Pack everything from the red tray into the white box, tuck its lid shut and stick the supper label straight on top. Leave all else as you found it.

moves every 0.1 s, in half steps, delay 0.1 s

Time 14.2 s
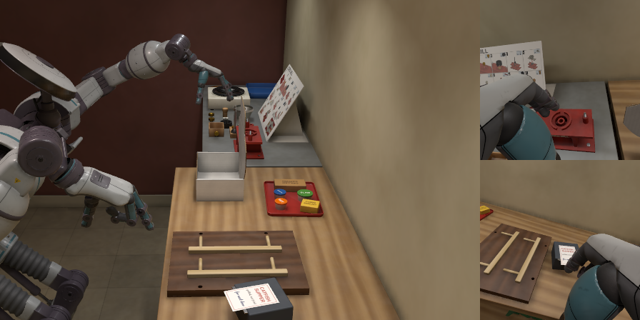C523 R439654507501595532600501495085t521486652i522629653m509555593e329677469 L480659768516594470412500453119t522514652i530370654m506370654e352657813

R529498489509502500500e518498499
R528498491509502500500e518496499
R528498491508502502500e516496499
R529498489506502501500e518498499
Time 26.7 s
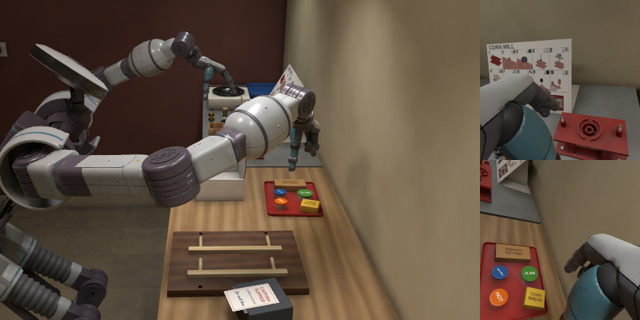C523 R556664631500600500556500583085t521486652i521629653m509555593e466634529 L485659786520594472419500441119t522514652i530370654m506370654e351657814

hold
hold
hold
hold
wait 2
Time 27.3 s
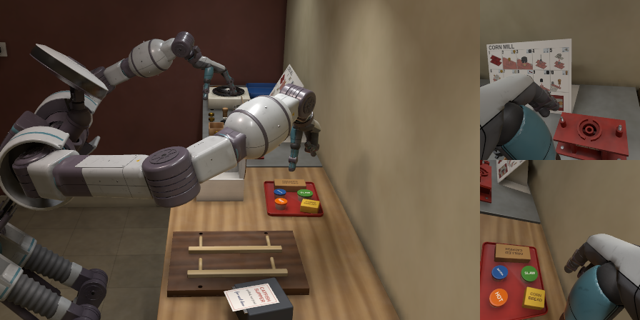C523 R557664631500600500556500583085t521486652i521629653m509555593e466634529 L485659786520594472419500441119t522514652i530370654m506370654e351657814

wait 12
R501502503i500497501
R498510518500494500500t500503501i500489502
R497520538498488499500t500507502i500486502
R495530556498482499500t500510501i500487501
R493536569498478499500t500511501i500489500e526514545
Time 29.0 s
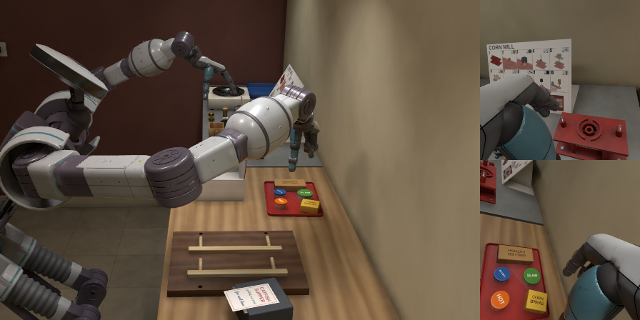C523 R556666635500600500552500585077t522489653i522619655m509555593e468636532 L485659786520594472419500441119t522514652i530370654m506370654e351657814

R494540577498476499500t500510500i500496500e527518551
R493540581498476499500t500510500i500496500e530520560
R493544581500474500500t500510500i500497500e528522561
R493544581500474500500t500501500i500495500
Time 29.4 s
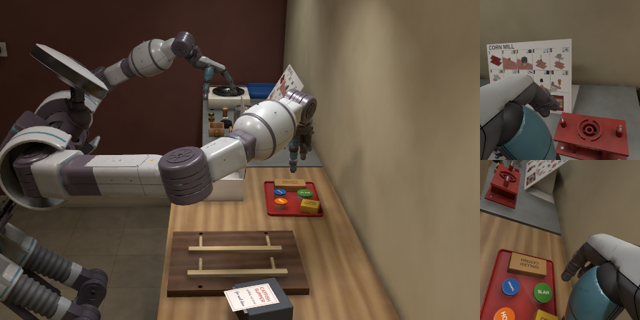C523 R555675653501600498534501594057t522505654i522609655m509555593e476641546 L485659786520594472419500441119t522514652i530370654m506370654e351657814

R495542582500474500500t500509500i501486500m500500497
R494544584500474500500t500500499i500499500m500499500
R494544579500476500500t500502500m500500501e522526573
R495542575502476501500t500499500i499507500m500500502e517526570
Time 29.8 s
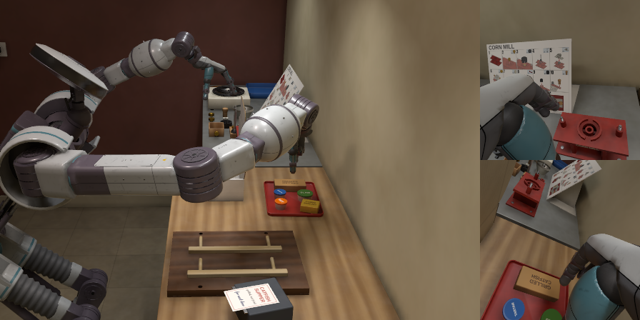C523 R554684669501600498517502599046t522511654i522599655m509555591e481646558 L485659786520594472419500441119t522514652i530370654m506370654e351657814

R495540568502480501500e514528566
R497542557503484499500e512530555
R497542541503488499500e507524538
R499538523
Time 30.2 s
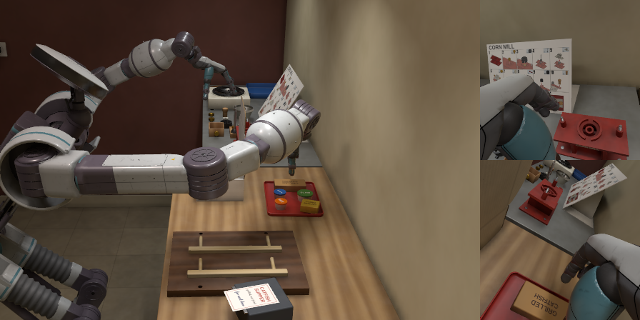C523 R553694685500600500500500600050t522510654i521606655m509555593e484653574 L485659786520594472419500441119t522514652i530370654m506370654e351657814

R499522509500498500500
hold
hold
hold
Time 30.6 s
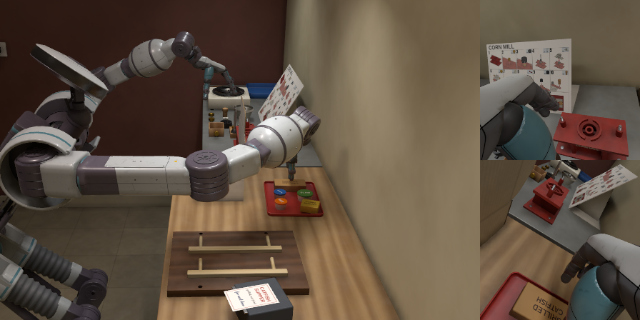C523 R553698687500600500499500600050t522510654i521606655m509555593e485654576 L485659786520594472419500441119t522514652i530370654m506370654e351657814

R502522501t500501500
R503544502t500504500i500496500
R503554502
R504546500t500504500
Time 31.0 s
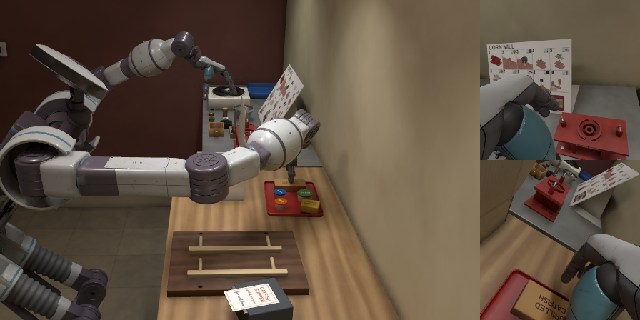C523 R553702687500600500499500600049t522511654i521605655m509555593e485657576 L485659786520594472419500441119t522514652i530370654m506370654e351657814

R500536500t500503500i500496500
R500528500t500503500i500496500e502508501
R500516500t500503500i500496500
Rt500503500i500495500
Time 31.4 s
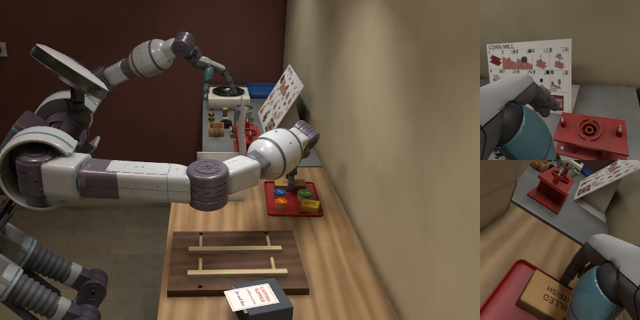C523 R553711687500600500499500600042t522515654i521600655m509555593e485662576 L485659786520594472419500441119t522514652i530370654m506370654e351657814

Rt500504500i500495500
Ri501495500
Rt500504500i501494500
Rt500504500i500500499
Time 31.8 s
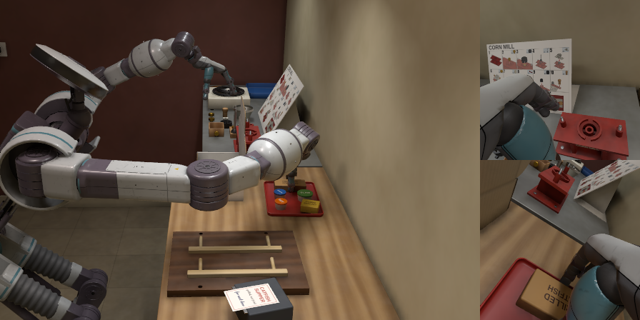C523 R554712687500600500499500600035t522519654i521595655m509555593e485662575 L485659786520594472419500441119t522514652i530370654m506370654e351657814

Rt500500499i500498500
Rt500503499i500495499m500500499
Rt500506499i501490499m500499496
Rt500509499i501490499
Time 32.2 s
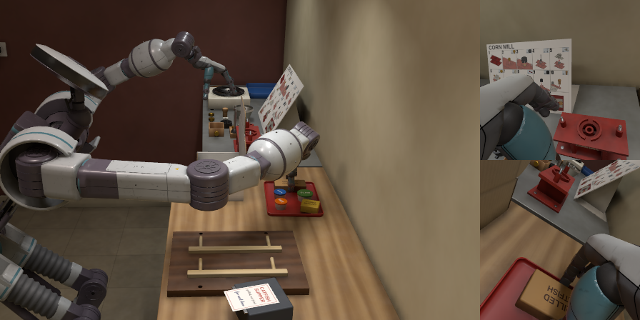C523 R554712687500600500499500600033t521520653i522593654m509554592e485662575 L485659786520594472419500441119t522514652i530370654m506370654e351657814

Rm500500496
Rt501511499i501491499m500500496
R498494499m500500496
R499476494m500500496
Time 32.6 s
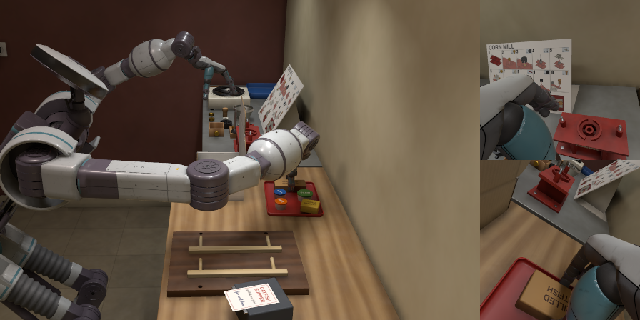C523 R553711687500600500499500600032t521521653i522592655m509554586e485661575 L485659786520594472419500441119t522514652i530370654m506370654e351657814

R495454485m500500496
R489438465500502500500
R482430443502506501500m500500496e491464437
R479434425501508503500e482464417
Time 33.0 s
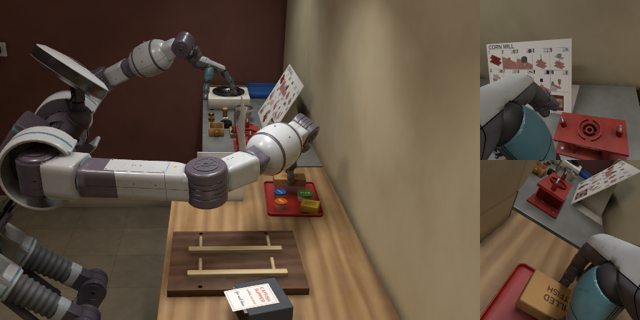C523 R552702682500600500500500600032t522521653i522592655m509554582e484658571 L485659787520594472419500441119t522514652i530370654m506370654e351657814

R477442414501508503500e480474413
R475452410502508504500m500502498e476482408
R472456406502508504500e469482404
R468462406502508504500e467486407
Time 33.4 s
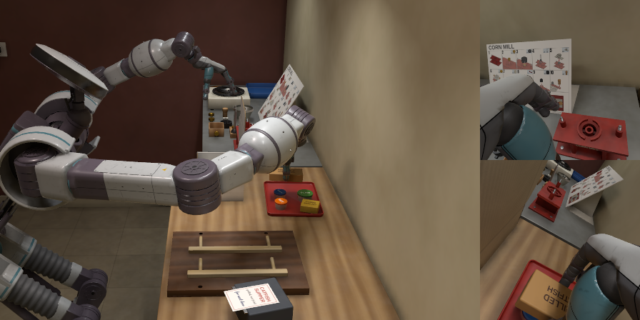C523 R546690664499600501506499600032t522521653i522592655m509555579e480652553 L485659786520594472419500441119t522514652i530370654m506370654e351657814

R462460407501506503500e460484408
R453468410501506503500
R445470415502506504500
R434478422502506504500
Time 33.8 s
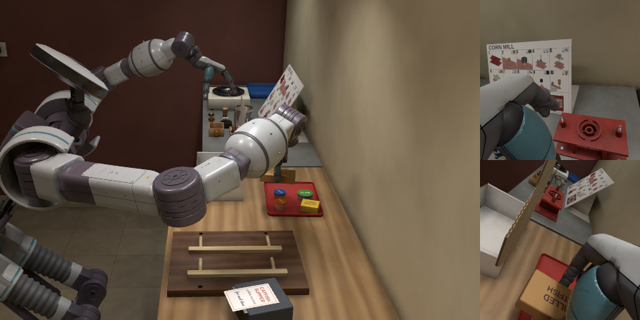C523 R537682644498600503511498599033t522521653i522592655m509556578e471649532 L485659786520594472419500441119t522514652i530370654m506370654e351657814

R425482428503504502500e441500410
R415488436503502502500e440500416
R409492446505502503500e438502422
R402500461e440504431
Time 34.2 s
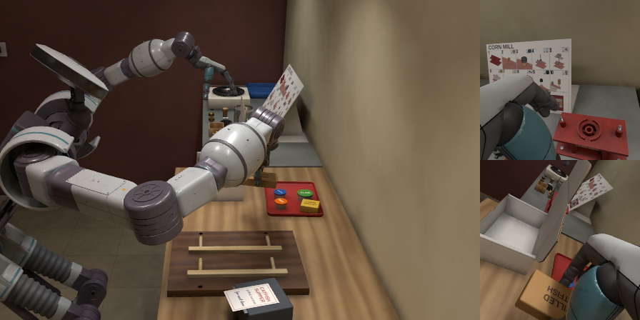C523 R520679630498600505515495599033t522521653i522592655m509556578e458649513 L485659786520594472419500441119t522514652i530370654m506370654e351657814

R400504478503500502500e447510442
R405510511503500502500e464504463
R415514543
R434516574499500502500
